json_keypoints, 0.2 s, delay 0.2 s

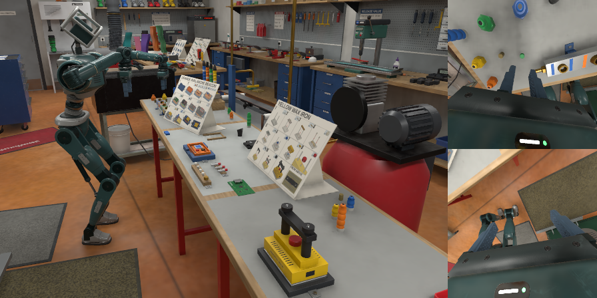R 358 -333 232, 0 0 -100, 0 -100 0, 110. L 494 350 121, -2 1 -100, -27 -96 0, 29. Base. Camera 719 -2275 622, 8 93 -36, 100 -9 -1
{"right": {"points": [357.5, -333.3, 352.0, 357.6, -267.9, 232.2, 357.5, -397.9, 231.8]}, "left": {"points": [496.7, 348.7, 240.7, 487.8, 326.1, 120.7, 501.0, 373.0, 120.8]}, "base": [0.0, 0.0, 0.000]}

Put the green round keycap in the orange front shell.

{"right": {"points": [357.4, -333.2, 351.8, 357.5, -267.9, 231.9, 357.4, -397.9, 231.6]}, "left": {"points": [494.9, 349.1, 166.6, 486.4, 326.2, 46.6, 499.6, 373.2, 46.7]}, "base": [0.2, -0.2, 0.000]}
